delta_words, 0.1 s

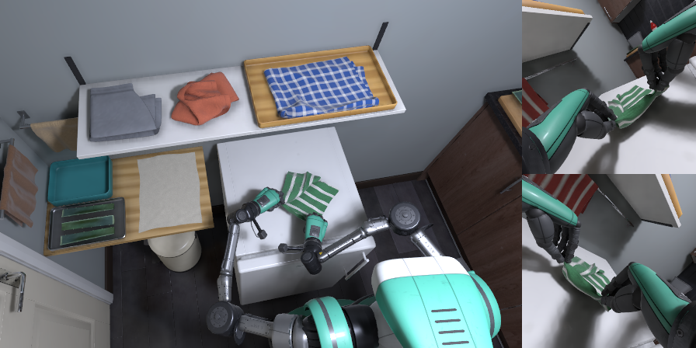R 234 1289 492, 7 85 52, 22 -52 82, 0, tips 15 38 126, 21 51 126, 4 48 126, -13 47 121, -28 49 110. L 126 1290 561, 44 85 29, -63 52 -57, 0, tips 14 -42 124, 21 -54 126, 4 -50 124, -12 -47 121, -28 -49 109. Base. Camera 1360, 4 88 47, 100 -4 0

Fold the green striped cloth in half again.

R away 1 tipaway 0 open 1t501515495i499494498m500495497r500500500l500500500 L right 1 away 1 tipaway 0t502490496i499510496m500500500r500500500l500499500 B500500500
